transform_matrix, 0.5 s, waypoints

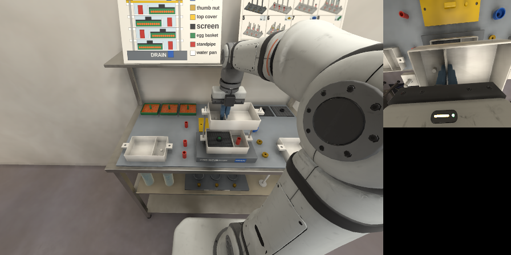R 451 35 218, -2 0 -100, 1 -100 0, 4. Base. Head 1 43. Camera 6 152 572, 73 2 -68, 2 -100 0
matrix: 1.000 0.011 -0.018 0.451 0.011 -1.000 -0.002 0.035 -0.018 0.002 -1.000 0.218; gripper: 0.004
base: 0.000 0.000 0.000
head: 0.025 0.752

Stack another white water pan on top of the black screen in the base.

matrix: 1.000 0.011 -0.018 0.451 0.011 -1.000 -0.003 0.035 -0.018 0.003 -1.000 0.143; gripper: 0.000
